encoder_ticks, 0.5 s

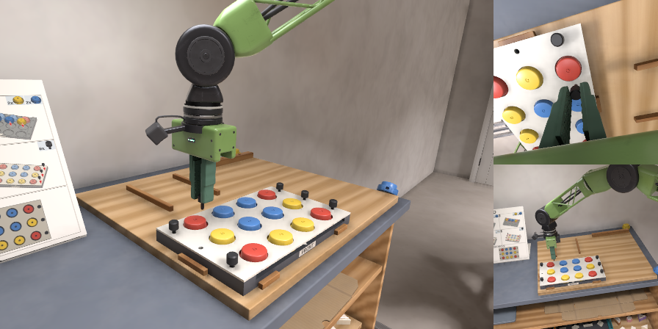R joints -11 69 56 0 55 -38, 1106 196 76, 0 0 -100, 75 -67 0, 15. Torso joints 783. Base. Camera 1043 732 301, -2 -96 -28, -100 1 5
1927,2836,2685,2047,2672,1621,15,783,0,0,2048

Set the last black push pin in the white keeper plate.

1870,2855,2649,2049,2688,1676,7,783,0,0,2048
